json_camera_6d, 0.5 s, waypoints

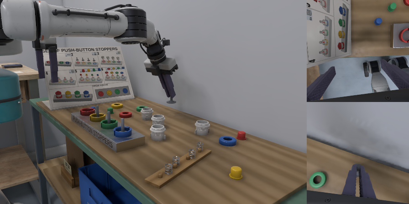R 73 -34 1130, 32 77 55, 74 16 -66, 8. L -438 -102 1127, 0 97 25, 67 18 -72, 128. Base. Camera 344, 0 -97 -25
{"right": {"position": [0.073, -0.034, 1.130], "rotation": [0.596, -0.616, 0.516, 0.737, 0.163, -0.656], "gripper": 0.008}, "left": {"position": [-0.438, -0.102, 1.127], "rotation": [0.746, -0.162, 0.646, 0.666, 0.184, -0.723], "gripper": 0.128}, "base": [0.000, 0.000, 0.000]}

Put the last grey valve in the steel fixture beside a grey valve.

{"right": {"position": [-0.112, -0.036, 1.069], "rotation": [0.600, -0.608, 0.520, 0.737, 0.167, -0.655], "gripper": 0.000}, "left": {"position": [-0.438, -0.102, 1.127], "rotation": [0.745, -0.162, 0.647, 0.667, 0.185, -0.722], "gripper": 0.128}, "base": [0.000, 0.000, 0.000]}
